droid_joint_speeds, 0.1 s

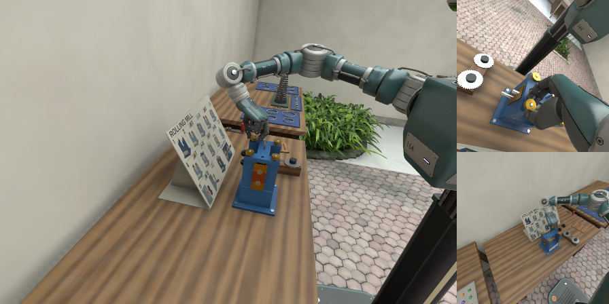R joints 100 37 -108 73 -51 105 49, 514 -190 980, 0 0 -100, -97 25 0, 16, tips 17 32 123, 25 65 125, 5 62 124, -10 43 56, -22 42 51. Torso joints 683. Base. Camera 534 618 1362, 7 -87 -49, -99 -12 8

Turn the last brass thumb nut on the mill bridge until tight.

[0.04, 0.55, -0.01, 0.38, 0.35, -0.99, 1.48, 0.98, 0.000, 0.000, 0.000, 0.000, 0.000, 0.000, 0.000, 0.000, 0.000, 0.000, 0.000, 0.000, 0.000, 0.000, 0.000, 0.000, 0.000, 0.000, 0.00]
